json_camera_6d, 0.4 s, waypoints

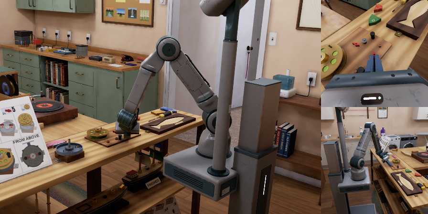R -162 137 1783, -7 40 91, 100 2 7, 4. Base. Camera 658, 4 -96 -28
{"arm": {"position": [-0.162, 0.137, 1.783], "rotation": [-0.008, -0.917, 0.398, 0.998, 0.021, 0.067], "gripper": 0.004}, "base": [0.000, 0.000, 0.000]}

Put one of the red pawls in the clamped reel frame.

{"arm": {"position": [-0.145, 0.134, 1.794], "rotation": [-0.008, -0.917, 0.399, 0.998, 0.021, 0.067], "gripper": 0.000}, "base": [0.000, 0.000, 0.000]}
